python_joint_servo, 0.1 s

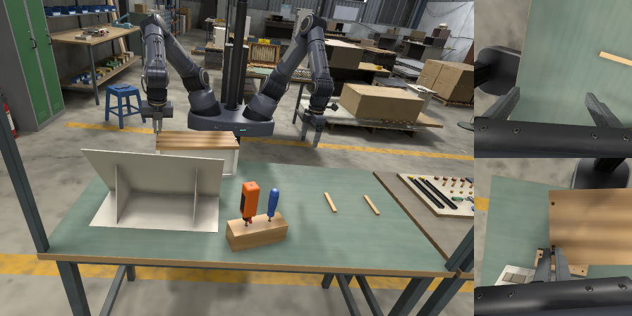R joints 19 36 22 82 -37 81 -1, 483 -306 217, -22 -7 -97, -26 97 -1, 6. L joints -1 18 -18 108 -18 51 -83, 408 329 202, 0 0 -100, 98 19 0, 104. Torso joints 590. Base. Camera 1474 -74 682, -87 8 -49, 3 99 11
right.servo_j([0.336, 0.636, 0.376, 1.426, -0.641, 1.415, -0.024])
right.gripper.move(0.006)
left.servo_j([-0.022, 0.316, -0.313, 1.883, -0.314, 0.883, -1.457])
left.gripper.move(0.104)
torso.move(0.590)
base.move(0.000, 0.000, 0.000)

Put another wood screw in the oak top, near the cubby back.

right.servo_j([0.342, 0.650, 0.368, 1.441, -0.650, 1.384, -0.019])
right.gripper.move(0.000)
